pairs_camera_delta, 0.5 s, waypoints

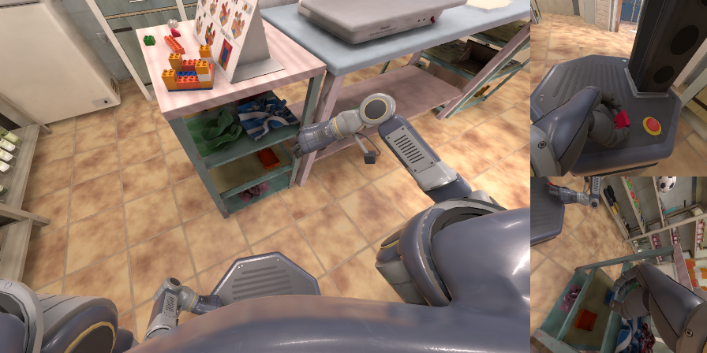R 124 -79 589, -14 14 98, -94 28 -18, 14, tips 15 32 124, 24 61 126, 6 61 125, -10 40 66, -22 39 59. L -176 563 667, 23 95 23, -95 27 -17, 27, tips 15 -25 124, 24 -67 125, 7 -68 125, -10 -41 57, -22 -41 52. Base. Camera 1156, 0 -54 -84

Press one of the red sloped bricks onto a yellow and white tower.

R: grip=+1 thumb thumb_x=+0 thumb_y=+0 thumb_z=+0 index index_x=+0 index_y=+0 index_z=+0 middle middle_x=+0 middle_y=+0 middle_z=+0 ring ring_x=+0 ring_y=+0 ring_z=+0 little little_x=+0 little_y=+1 little_z=-1 | L: position x=-1 y=-15 z=-14 rotation rx=-0.1 ry=+0.0 rz=-0.1 grip=-14 thumb thumb_x=+1 thumb_y=-11 thumb_z=-3 index index_x=-1 index_y=+7 index_z=-2 middle middle_x=+0 middle_y=+5 middle_z=-2 ring ring_x=-1 ring_y=-1 ring_z=-1 little little_x=+0 little_y=+0 little_z=+0 | base forward=+0 left=+0 turn_left=+0.0
